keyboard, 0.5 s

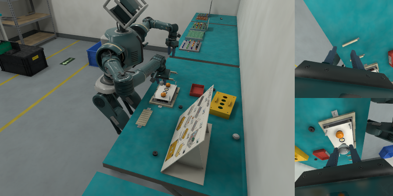R 100 671 1134, 14 90 41, -95 0 32, 34. L 203 677 1595, 0 100 -1, 54 -1 -84, 44. Base. Camera 826, 1 57 82, 100 -2 0

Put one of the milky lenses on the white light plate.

R> d25 f66 w47 x34
